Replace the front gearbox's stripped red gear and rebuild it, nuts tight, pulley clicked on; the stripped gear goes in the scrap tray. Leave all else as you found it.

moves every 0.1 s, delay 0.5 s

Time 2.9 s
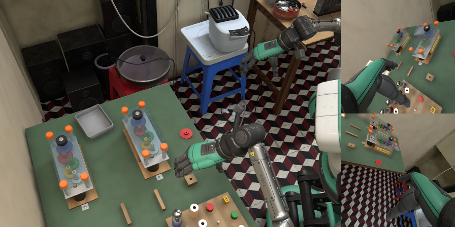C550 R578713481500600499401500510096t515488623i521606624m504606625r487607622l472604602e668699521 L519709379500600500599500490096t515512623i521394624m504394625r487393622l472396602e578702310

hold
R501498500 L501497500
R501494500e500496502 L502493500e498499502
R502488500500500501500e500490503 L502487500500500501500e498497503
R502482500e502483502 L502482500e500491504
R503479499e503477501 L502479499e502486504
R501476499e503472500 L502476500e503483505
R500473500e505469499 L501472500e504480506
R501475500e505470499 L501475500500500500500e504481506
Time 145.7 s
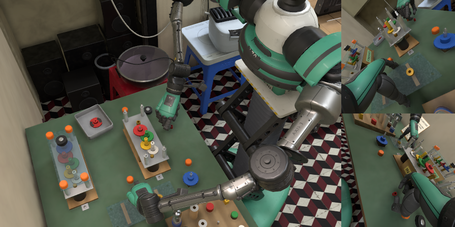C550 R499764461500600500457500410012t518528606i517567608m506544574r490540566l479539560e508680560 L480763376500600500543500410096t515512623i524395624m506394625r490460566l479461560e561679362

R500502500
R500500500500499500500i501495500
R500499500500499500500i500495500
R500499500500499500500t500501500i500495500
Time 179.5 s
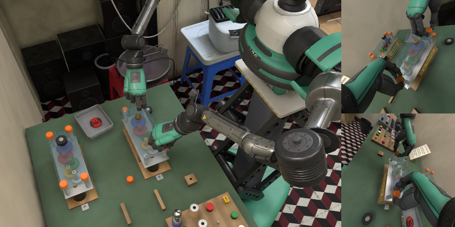C550 R472733461500600501492501400015t514531624i524560625m506562625r490543557l478542551e502662560 L494732414501600499597499477014t516466623i524437625m505437624r490457556l478458551e568647351

R502500501500526499500t503509498i499493498m500494498 L500501501500523500500e505528492
R502500501500527500500t503508498m500494498 L501501501500525500500e510542488
R502500500500530500500t502507498 L501500501501528500500i498509497m501509496
R502500500500540500500t502506498i499493498m500495498e488511481 L501500500500537499500
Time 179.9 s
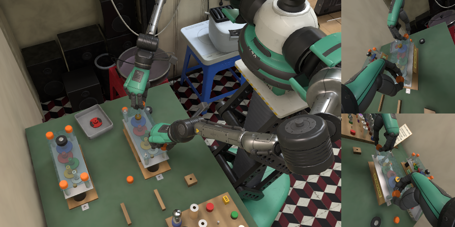C550 R472733461500600500454500411015t514531624i523560626m506562625r490543556l478542551e503662563 L493732414500600500580500440014t515466623i524437625m505437624r490457556l478458551e566637354

R502501501500550499500i499494498 L501500501500546499500
R501500500500556500500t502505499 L501500501501553499500
R501500500500558500500t502507499i498493498m500494498 L501500501501556500500
R501500500501558500500t502511497i498492497m500493497e484523448 L501500501501558500500
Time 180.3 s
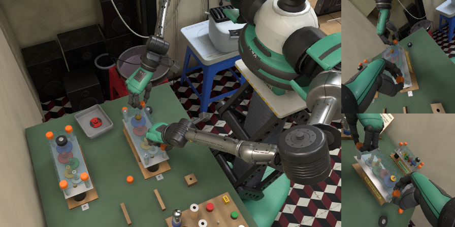C550 R472733461500600500424500435015t515531624i524561626m507563626r490543556l478541551e502665561 L493732413500600500555500416014t515467623i524437625m505438624r490457556l478458551e568650350

R501500500501553499500t501509498i499494498m500495498 L500499502500553500500t501484495i499507498m500507497
R501500500501533500500t500502500i500499500m500499500 L500499502499532500500t500495499i500502500m500502500
R502500500t500499500i500501500m500501500 Lt500501500i500499500m500499500
Rt501499500i500502500m500502500 L501500501499501500500i500498500m500498500
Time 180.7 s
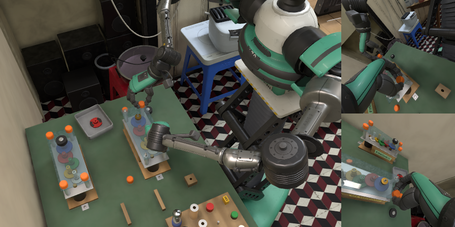C550 R472733461500600499400500504016t516530624i524560626m507562625r490543556l478541551e495673546 L493732413500600500487500401015t515467623i523437625m506437624r490457556l478458551e558660357

R501500500500495500500t501498500i500502500m500502500 L501500500499495500500t500501500i500497500m500497500
R501500500500478500500t500497500i500502500m500502500 L501500500499478500500t500501499i500497500m500497500e514496484
R501500500500461500500t500496500i500504500m500504500 L501500499499461500500
R502499501500450500500t500498500m500504500e510477545 L502500499500449500500e535492467
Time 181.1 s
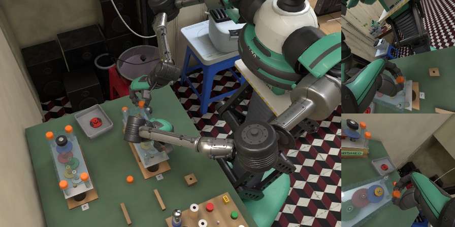C550 R472733461500600500414500551017t515529625i524561626m507563625r490543556l478541551e493679533 L493732414500600500442500419017t515469624i524437625m506437625r490457556l478458551e549662367

R502499501500445500500i500505500r500498503l500499501 L502499499500445501500
R502499501500447500500m500501500 L501498499500446501500
R501499501499451500500i499502500r500497504l501498505 L500499500500450501500t500502500r500501502l500501501e524474483
R500499501499458500500i499500500r500499505l501500504 L500500500500457500500t500502501i500499500
